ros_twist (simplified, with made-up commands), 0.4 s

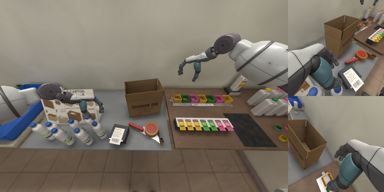R 692 -296 1158, -6 3 -100, 82 57 -3, 85, tips 21 5 153, 34 110 155, 9 111 155. L 478 302 1016, -39 -39 -84, -86 47 18, 44, tips 22 -26 153, 34 -90 155, 9 -91 155. Base. Head 0 46. Camera 133 0 1532, 70 0 -72, 0 -100 0

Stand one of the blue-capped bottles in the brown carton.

right_twist: {linear: {x: 0.001, y: -0.010, z: 0.011}, angular: {x: -0.08, y: -0.15, z: 0.15}}
right_gripper: {position: 0.085}
right_thumb: {thumb_x: 0.000, thumb_y: 0.000, thumb_z: 0.000}
right_index: {index_x: 0.000, index_y: 0.000, index_z: 0.000}
right_middle: {middle_x: 0.000, middle_y: 0.000, middle_z: 0.000}
left_twist: {linear: {x: -0.059, y: 0.032, z: 0.000}, angular: {x: 0.45, y: -0.75, z: -0.77}}
left_gripper: {position: 0.044}
left_thumb: {thumb_x: 0.000, thumb_y: 0.000, thumb_z: 0.000}
left_index: {index_x: 0.000, index_y: 0.000, index_z: 0.000}
left_middle: {middle_x: 0.000, middle_y: 0.000, middle_z: 0.000}
cmd_vel: {linear: {x: 0.000, y: 0.000}, angular: {z: 0.000}}
head: {pan: 0.00, tilt: 0.00}
